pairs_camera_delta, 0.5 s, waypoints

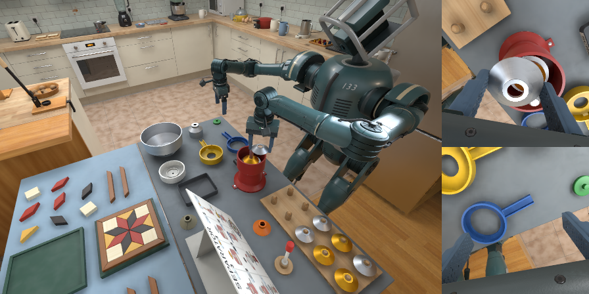R 0 -210 1142, 3 77 64, -29 -60 74, 110. L 151 1 845, 3 77 64, -96 -16 24, 63. Base. Camera 779, -4 -77 -64

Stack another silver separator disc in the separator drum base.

R: position x=+0 y=+0 z=+0 rotation rx=-0.2 ry=+0.5 rz=+0.1 | L: position x=-25 y=-22 z=+36 rotation rx=-0.2 ry=-0.2 rz=+0.3 grip=-10 | base forward=-1 left=+0 turn_left=+0.0
